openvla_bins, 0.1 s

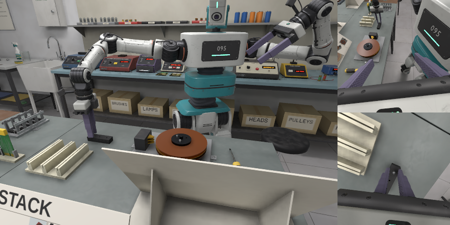R -343 91 842, 1 91 41, -2 -41 91, 26. L 360 -237 782, -74 56 37, 4 -51 86, 128. Base. Camera 463, -1 -91 -41

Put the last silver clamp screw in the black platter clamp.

128 128 128 128 126 127 0 128 128 128 128 128 128 255 128 128 128
